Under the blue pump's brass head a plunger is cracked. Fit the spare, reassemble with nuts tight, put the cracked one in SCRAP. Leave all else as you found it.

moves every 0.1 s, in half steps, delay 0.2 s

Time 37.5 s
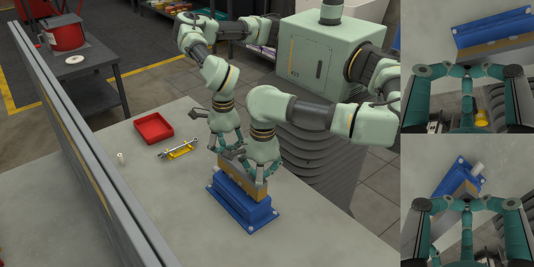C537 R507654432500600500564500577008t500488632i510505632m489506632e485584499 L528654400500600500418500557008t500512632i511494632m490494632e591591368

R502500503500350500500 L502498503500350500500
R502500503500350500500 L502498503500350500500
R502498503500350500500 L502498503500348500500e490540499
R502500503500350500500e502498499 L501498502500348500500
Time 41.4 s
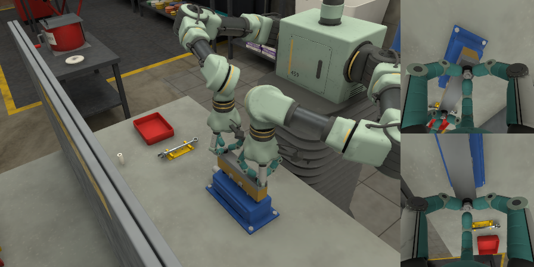C537 R507654432500600500402500522020t500482632i516509633m484509633e487579498 L528654400500600500486500401019t500518632i515491632m485491632e589603367

R502496503500650500500e493520500 L500496504500650500500
R500496504500650500500 L499498503500650500500
R500498504500650500500 L500498504500650500500
R499498503498650501500 L501498502500650500500
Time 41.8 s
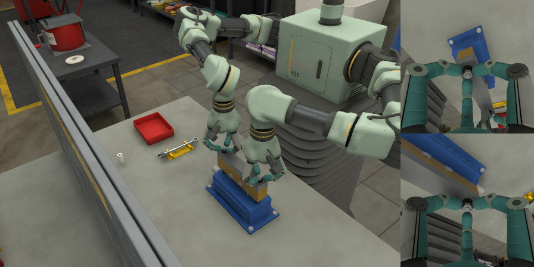C537 R507654432500600500448500585020t500482632i516509633m484509633e487580498 L528654400500600500419500441019t500518632i515491632m485491632e590598367

R501498502498650501500 L501496502500650500500
R502498503498650501500 L501496502500650500500
R502498503500652500500 L502496503501650502500
R502498503500652500500 L502498503500650500500
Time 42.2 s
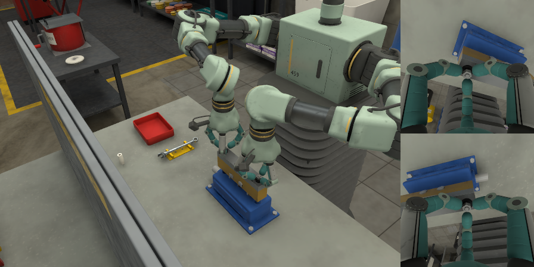C537 R507654432500600500526500597020t500482632i516509633m484509633e486583499 L528654400500600500402500518019t500518632i515491632m485491632e590593368

R501498502500650500500 L500498504500650500500
R499498503500650500500 L499496503500650500500
R501498502500650500500 L499496503500650500500
R500496504500650500500 L501496502501650502500
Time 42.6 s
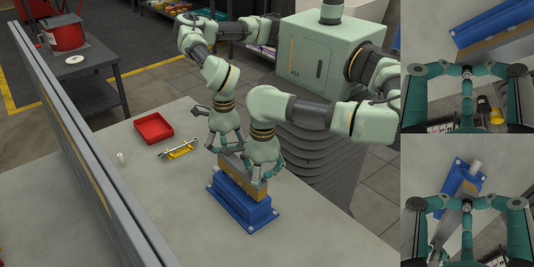C537 R507654432500600500588500548020t500482632i516509633m484509633e485586499 L528654400500600500445500583019t500518632i515491632m485491632e590589369

R502496503500650500500 L502498503500650500500
R502498503498650501500 L502498503500650500500
R502498503498642501500 L500496504498642501500
R499498503498606501500 L500498504500604500500
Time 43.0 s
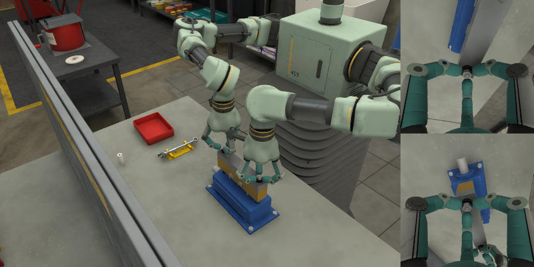C537 R507654432500600500595500470020t500482632i516509633m484509633e484589499 L528654400500600500522500598019t500518632i515491632m485491632e591586369

R500498504500562500500 L499496503500562500500
L501498502500526500500
hold
hold
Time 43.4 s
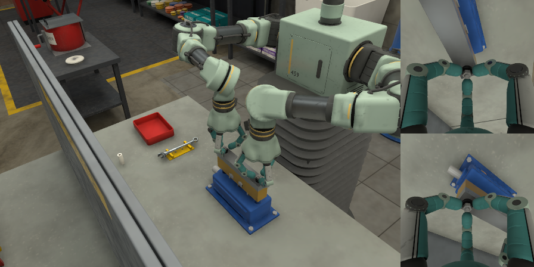C537 R507654432500600500559500420020t500482632i516509633m484509633e483591499 L528654400500600500575500566019t500518632i515491632m485491632e590583370

hold
Rt500504501i496498500m504498500 Lt500496500i497502500m503502500
Rt500505501 Lt500495500i496502500m504502500
Ri496497500m504498500 Li496502500m504502500
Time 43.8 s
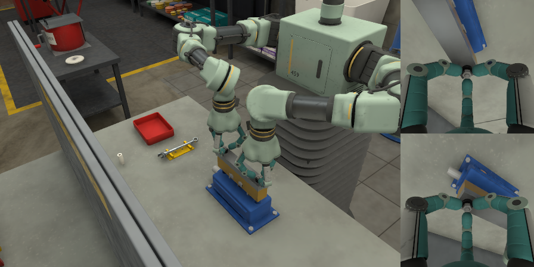C537 R507654432500600500556500417020t500482632i516509633m484509633e483592499 L528654400500600500577500563019t500518632i515491632m485491632e590583370

Rt500505500i496497500m505498500 Lt500496500i496502500m504502500
Rt500505500i496497500m501500500 Lt500501500i496502500m504502500
Rt500500499i499500499 Lt500500499i499501499m501501499
R501498502t500502498i497498497m504498497 Lt500498498i497502497m503502497
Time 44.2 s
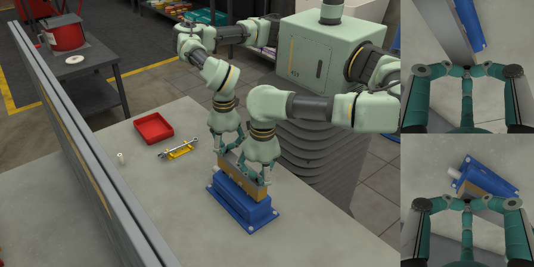C537 R507654432500600500557500418010t500488633i511506633m488507633e483592499 L528654400500600500577500563010t500513633i512493633m488493633e590583370

Rt500503497i495497496m506496496 Lt500495497i495503495m505503495
R501498502500494500500t500502498i496498498m505497497 L502498503500492500500t500496498i495503496m505503496
R502498503500456500500t500502498 L502496503500456500500
R502498503500412500500i497499498m503498498 L502496503500412500500m504503498
R502498503500376500500 L502496503500376500500
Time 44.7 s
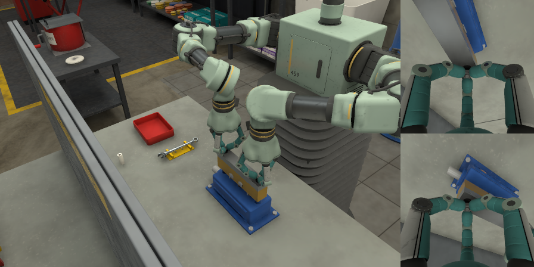C537 R507654432500600500558500418009t500488633i511506632m489506632e484592498 L528654400500600500576500565009t500512632i511494632m489494632e590583370

R500496504500360500500 L502496503500360500500
R500498504500352500500t500503498i497498497m504499497 L502496503500354500500
R501496502500350500500i496497497m505498497 L502498503500352500500
R501498502500350500500t500504498m506498496 L502496503500350500500
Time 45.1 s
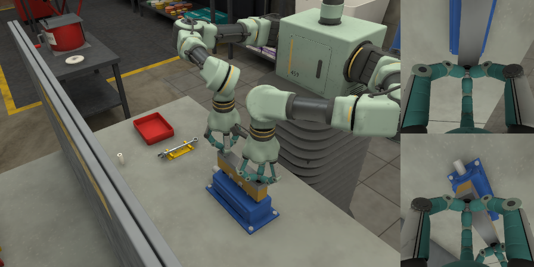C537 R507654432500600500595500468009t500488632i510506632m488506633e484589499 L528654400500600500524500597009t500512632i511494632m489494632e591585369

R502496503500350500500 L502496503500350500500
R502498503500350500500m505498497 L502496503500350500500
R502498503500350500500 L501498502500350500500
R502498503500350500500 L501498502500350500500
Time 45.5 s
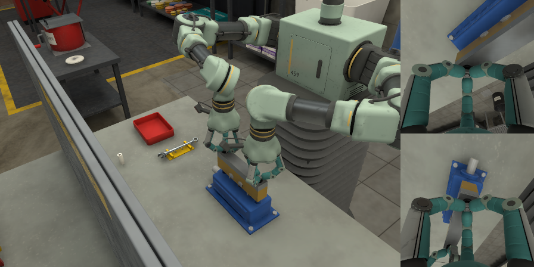C537 R507654432500600500589500546008t500488632i510506632m489506632e485585499 L528654400500600500447500585009t500512632i511494632m490494632e591589369

R502498503500350500500 L501498502500350500500
R502498503500350500500 L502496503500348500500
R502498503500350500500 L502498503499348498500
R502498503500350500500 L502498503499350498500
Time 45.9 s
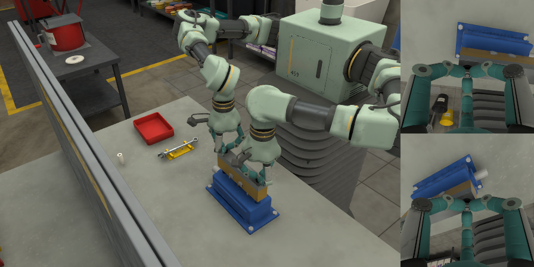C537 R507654432500600500529500596008t500488632i510506632m489506632e486582498 L528654400500600500402500521009t500513632i511494632m489494632e591592368

R502498503500350500500 L501498502500350500500
R502498503500350500500 L501498502500350500500
R502498503500350500500 L501496502500350500500e495538499
R500498504500350500500 L502498503500350500500
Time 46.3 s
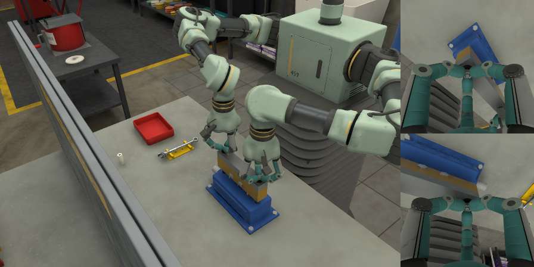C537 R507654432500600500451500587008t500488632i511506632m489506632e487580498 L528654400500600500418500443009t500513632i511494632m489494632e590596368

R500498504500350500500 L502498503500350500500
R500498504500350500500 L502498503500350500500i496501498m505503496
R500498504500350500500 L502498503500350500500
R500498504500350500500 L501498502500350500500
